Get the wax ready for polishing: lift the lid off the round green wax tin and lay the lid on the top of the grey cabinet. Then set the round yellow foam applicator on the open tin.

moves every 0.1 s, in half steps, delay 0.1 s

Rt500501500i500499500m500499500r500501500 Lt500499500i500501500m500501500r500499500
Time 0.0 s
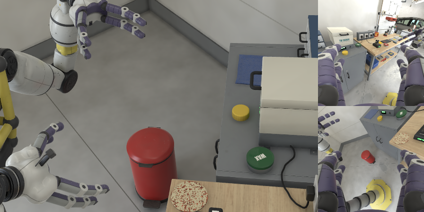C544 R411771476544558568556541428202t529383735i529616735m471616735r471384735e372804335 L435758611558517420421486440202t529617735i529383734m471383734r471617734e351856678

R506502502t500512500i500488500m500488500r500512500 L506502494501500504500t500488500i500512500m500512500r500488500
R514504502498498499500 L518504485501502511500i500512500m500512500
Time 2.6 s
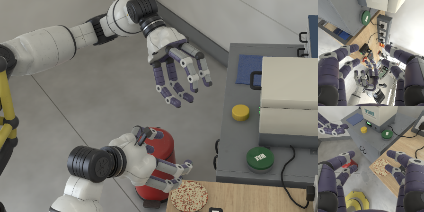C544 R479788491554564555562515423109t529432735i529567735m471567735r471433735e391803359 L501772545543552426553419474088t529559734i529445734m471445734r471554734e409799684

R570522510503506484500 L561502435503446543500
R575528509503506484500 L564504432506440546500
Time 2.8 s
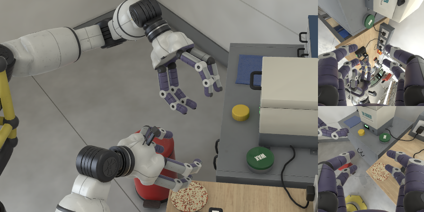C544 R488791493558561554561511422109t529432735i529567735m471567735r471433735e392804361 L509773538547561436573432489093t529560734i529441734m471441734r471559734e420796674

R579532509504508482500 L569506430508436549500
R582536507502508480500e495544523 L572506433509432549500
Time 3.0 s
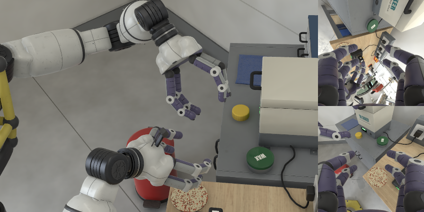C544 R496793495561558553560509421109t529432735i529567735m471567735r471433735e393806363 L516774531547570447585448506094t529560734i529441734m471441734r471559734e431792661

R580536505504508480500 L570506438511432550500
R574536505504506480500 L568506444510434547500
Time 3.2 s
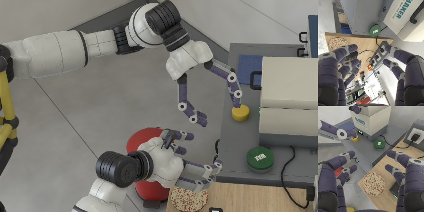C544 R503796495565556552559507420109t529433735i529567735m471567735r471433735e393809366 L521775527545578456589460520094t529560734i529441734m471441734r471559734e441785645

R565536500504506480500 L566512452512440542500e543416358
R557534499504506482500 L562514463511442537500e528400387
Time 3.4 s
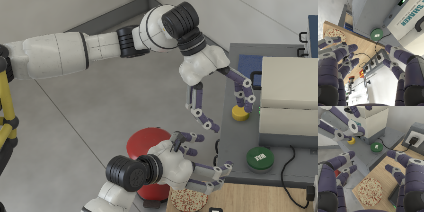C544 R513801496569550552558504419109t529433735i529567735m471567735r471433735e393812368 L530777521535589470587481545094t529560734i529441734m471441734r471559734e448776628

R551532497505506485500 L559514473510444535500e512390409
R543524497505506485500 L554514484505450529500e506392428
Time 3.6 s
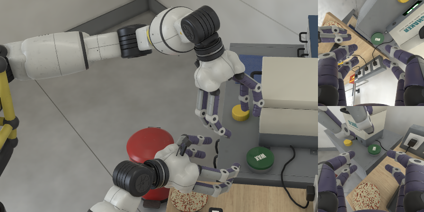C544 R519804496572547551557501418109t529433735i529567735m471567735r471433735e392816370 L536779517525595480579492561094t529560734i529441734m471441734r471559734e452767614

R527524500 L540512494505462518500e499426449
R517510499502504492500 L525502500502476507500e497462476
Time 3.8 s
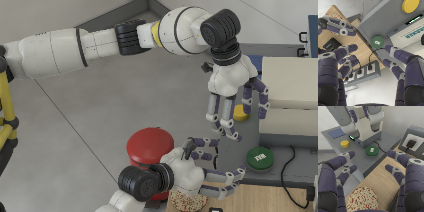C544 R523807496575543550556500417109t529433735i529567735m471567735r471433735e391819371 L540781516516598485568500573094t529560734i529441734m471441734r471559734e453755605

L510504503
L504502501
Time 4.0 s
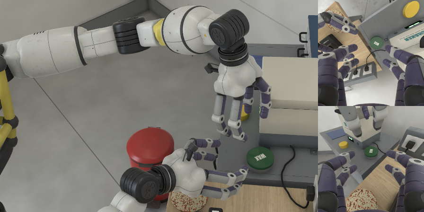C544 R524808496576542550555500417109t529433735i529567735m471567735r471433735e391820372 L542782516514598487563501578094t529560734i529441734m471441734r471559734e453750600

R502498501
L498498499499500497500
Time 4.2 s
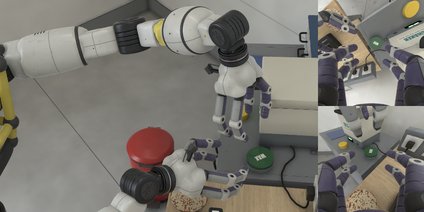C544 R524808496576541550555500416109t529433735i529567735m471567735r471433735e390821372 L543782517515598487563500578094t529560734i529441734m471441734r471559734e453750601

R502502501501500498500
R509508505 L502502501
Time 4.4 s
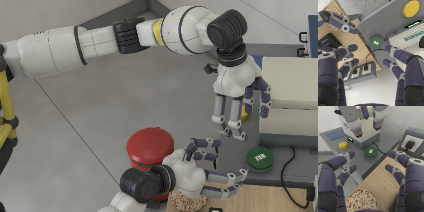C544 R524807496577541550555500416109t529433735i529567735m471567735r471433735e390821372 L542782516516598487562500578094t529560734i529441734m471441734r471559734e453750601

R517516512503500497500
R533526521504498493500
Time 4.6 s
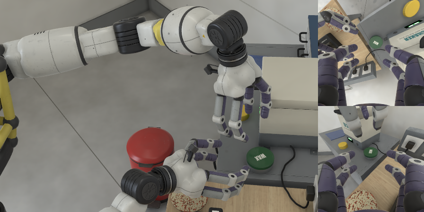C544 R526808497577540550555500416109t529433735i529567735m471567735r471433735e390821372 L542782516516598487563500578094t529560734i529441734m471441734r471559734e453750602

R547540530507498492500
R560546536507500490500
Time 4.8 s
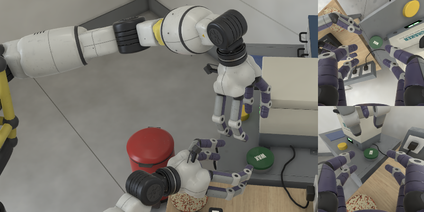C544 R529811500577538551556500417109t529433735i529567735m471567735r471433735e390823375 L542782517516598487562500578094t529560734i529441734m471441734r471559734e453750602

R568548545507500490500
R573546547506500489500
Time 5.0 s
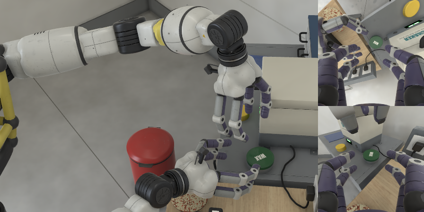C544 R534815503577535552556501417109t529433735i529567735m471567735r471433735e391825379 L542782516516598487563500578094t529560734i529441734m471441734r471559734e453750602

R572540544506500489500t500508500i500492500m500492500r500508500
R564532542t500512500i500488500m500488500r500512500
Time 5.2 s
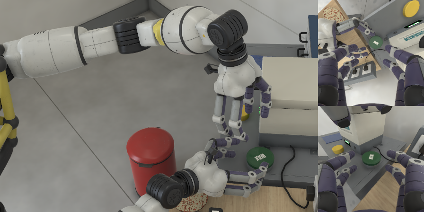C544 R544821509578531554557500418109t529433735i529567735m471567735r471433735e393825386 L542782517516598487563500578094t529560734i529441734m471441734r471559734e453750601

R550522533502502494500t500512500i500488500m500488500r500512500
R533512523t500512500i500488500m500488500r500512500
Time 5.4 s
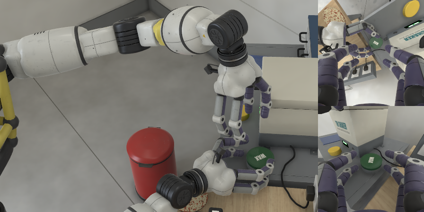C544 R550823514578529555557501418092t529442735i529559735m471559735r471441735e395825392 L543782516516598487563500578094t529560734i529441734m471441734r471559734e453750601

R516508509t500503499i500495499m500495499r500505499
R505500504501502498500t500509498i500487497m500486497r500513497
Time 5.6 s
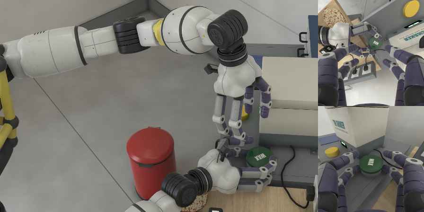C544 R553825516579528555557500418080t529448735i529553735m471555735r471446735e397824396 L542782517516598487563500578094t529560734i529441734m471441734r471559734e453750601

Rt500513497i500479495m500477495r500523495
Rt500517496i500475494m500471493r500529493
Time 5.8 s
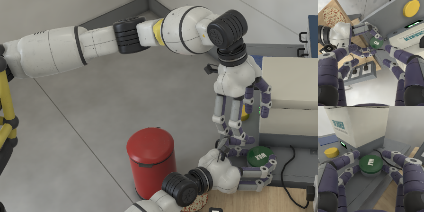C544 R553825516579528554557500418071t529451733i529547733m471553734r471446734e397824397 L542782516516598487563500578094t529560734i529441734m471441734r471559734e453750601

Rt500511497i500484496m500473494r500527494
Rt500491503i500514505m500496501r500505501
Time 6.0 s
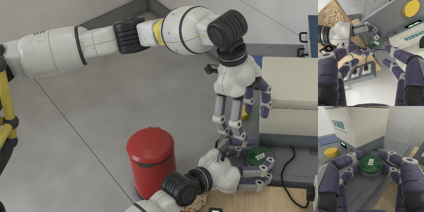C544 R553825516579527554556500417043t529463731i529531729m471553734r471447734e397824397 L543782517516598487563500578094t529560734i529441734m471441734r471559734e453750602

R500500500i500520506m500495501
R496500499m500494501r500506501
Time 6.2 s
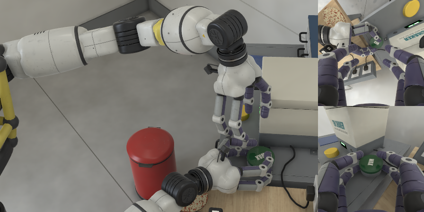C544 R553825516579527554556500417053t529458733i529537732m471554735r471447735e397824397 L542782517516598487563500578094t529560734i529441734m471441734r471559734e453750602

R490500499m500492500r500508500 L500502500
R480500498500498500500m500491499 L503510499500502500500
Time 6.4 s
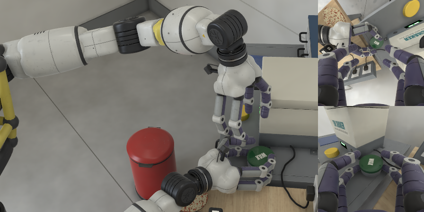C544 R553825516580527554556500417070t529452735i529547735m471554736r471447736e396824397 L542782516516598487563500578094t529560734i529441734m471441734r471559734e453750602

R472500495m500490498r500509498 L503520497
R466502493500496500500m500489498r500510498 L506536496500504500500
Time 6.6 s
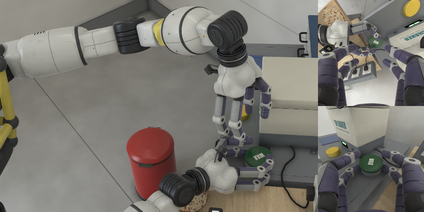C544 R550825515579527555557500418071t529452735i529548735m471554736r471447736e396825396 L543783516516598487563500577094t529560734i529441734m471441734r471559734e453751602

R468502496m500488498r500511498 L504544493500504500500
R475500498r500512498 L506538496500504500500
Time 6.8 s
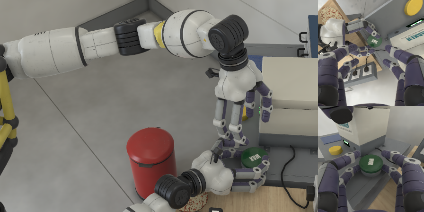C544 R547825514579527555557500418071t529452735i529548735m471553736r471447736e394827393 L543787516516598487564500577094t529560734i529441734m471441734r471559734e453752602

R485500500m500487497r500512497 L505522497
Rm500486497r500513497 L502508501
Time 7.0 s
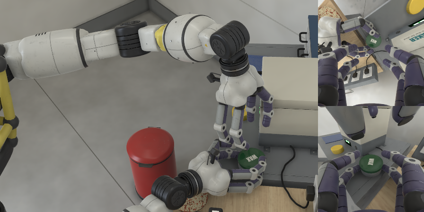C544 R545825514579527555558500418071t529452735i529548735m471553736r471447736e393829392 L544791515516598487565500576094t529560734i529441734m471441734r471559734e453755602

Rm500485497r500514497
Rm500484497
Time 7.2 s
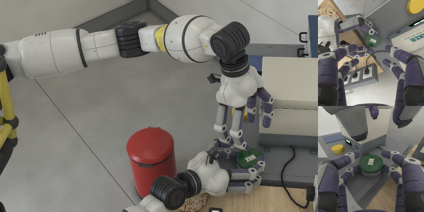C544 R544825514579527556558500418071t529452735i529548735m471553735r471447735e392829391 L544791515516598486565500576094t529560734i529441734m471441734r471559734e453755602

Rr500515497
Rm500483496r500516497 L500504500
R498500499m500482496r500517497 L499516502
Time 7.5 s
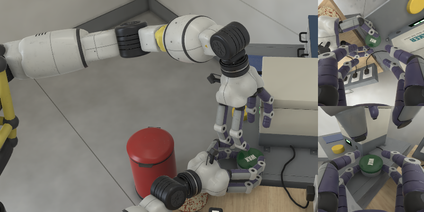C544 R544825514578527556558500418071t529452735i529548735m471553735r471447735e393829391 L544791515516598486565500576094t529560734i529441734m471441734r471559734e453756602

R497500497r500518496 L499534502
R495500496m500481496r500519496 L501562503
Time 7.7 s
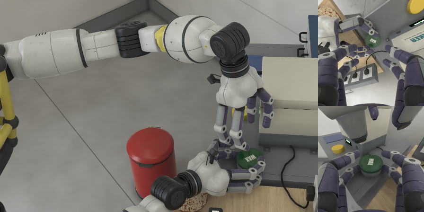C544 R544825514578527556558500419071t529452735i529548735m471553735r471447735e392829391 L544792515516598486565500576094t529560734i529441734m471441734r471559734e453756603

R496500494 L504586501498498499500
R497500497m500480496r500520496 L506604500
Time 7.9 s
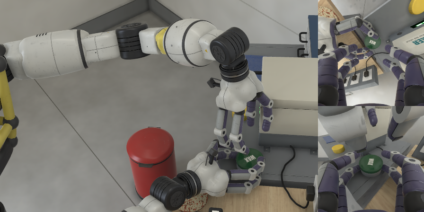C544 R544825514578527556558500418071t529452735i529548735m471552735r471447735e392829390 L544798516516598487565500576094t529560734i529441734m471441734r471559734e453760604

R499500497m500479495r500521495 L509606499
Rr500522495 L506598500
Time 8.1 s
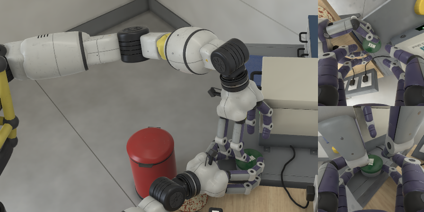C544 R543825513578527556558500418071t529452735i529548735m471552735r471447735e392829390 L545808516516598486564500576094t529560734i529441734m471441734r471559734e453766606

Rm500478495 L504578499500498500500t500492500i500508500m500508500r500492500
Rm500477495r500523495 L500548500t500488500i500512500m500512500r500488500
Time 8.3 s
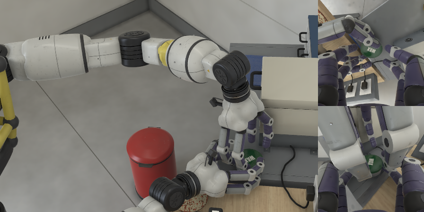C544 R543825513578527556558500419071t529452735i529548735m471552735r471447735e392829390 L545819515516598486565500576094t529560734i529441734m471441734r471559734e453771607

Rr500524495 L498522499t500488500r500488500
Rm500476495 L500506500t500497499i500505499m500505499r500495499
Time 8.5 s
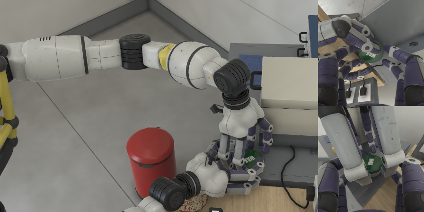C544 R543825513578527556558500419071t529452735i529548735m471552735r471447735e392829390 L546825515516598487564500577081t529554735i529446734m471446734r471554734e452774608

Rm500475494r500525494 Lt500492498i500513498m500512498r500489498
Rr500526494 L501504498t500484496i500524494m500522495r500479495
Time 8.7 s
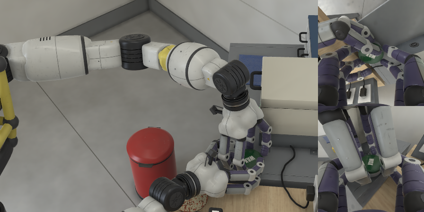C544 R543825513578527556558500419071t529452735i529548735m471552735r471447735e392829390 L545826516516598487564500577077t529551735i529449735m471450734r471549734e452775608

Rm500474494 Lt500481496i500528493m500525494r500475494
Rr500527494
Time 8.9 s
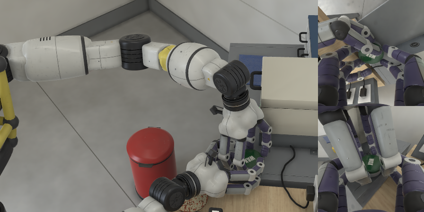C544 R543825513578527556558500419071t529452735i529548735m471552735r471447735e392829390 L545826515516598487564500577075t530551734i529450734m471453734r471548734e452775608

Rm500473494r500528494 Lm500519495r500480495
Rm500472494 Lt499483496i500525494m500518496r500482496
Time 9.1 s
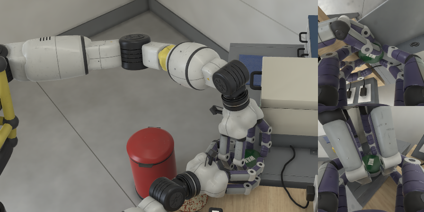C544 R543825513578527556558500419071t529452735i529548735m471552735r471448735e392829390 L546826515517598486564500577074t530550734i529451734m471455733r471545733e452775609

Rm500471493r500529493 Lt499484496i500524494m500517496r500483496
L500504500i500523494m500516496r500485497
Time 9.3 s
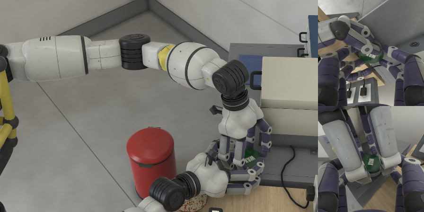C544 R543825513578527556558500419071t529452735i529548735m471552735r471448735e392829390 L546826515517598486564500577074t530550734i529451734m471455733r471545733e452775609

R499502502m500470493r500530493 L500498500
Rr500531493 L500494500
R500504500500500500500m500469492 L500488500m500515497
